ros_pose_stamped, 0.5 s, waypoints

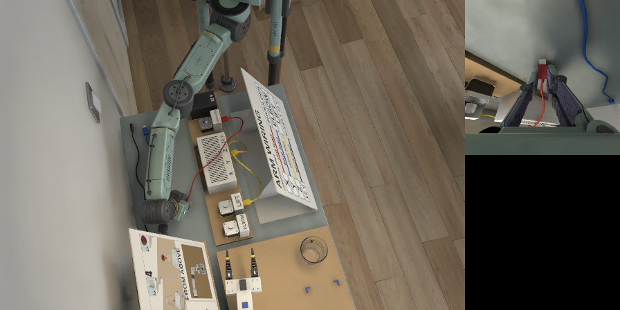R 824 -8 29, -46 11 -88, -22 -98 0, 15. Base. Camera 1286 298 1504, -40 -12 -91, -24 97 -2
pose: {position: {x: 0.8243, y: -0.0083, z: 0.0288}, orientation: {x: -0.964, y: 0.104, z: 0.241, w: 0.028}}
gripper: {position: 0.0153}
base: {forward: 0.0000, left: 0.0000, turn_left: 0.000}

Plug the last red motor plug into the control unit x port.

pose: {position: {x: 0.7723, y: 0.0597, z: 0.1205}, orientation: {x: -0.934, y: 0.323, z: 0.144, w: 0.047}}
gripper: {position: 0.0001}
base: {forward: 0.0001, left: -0.0001, turn_left: -0.001}
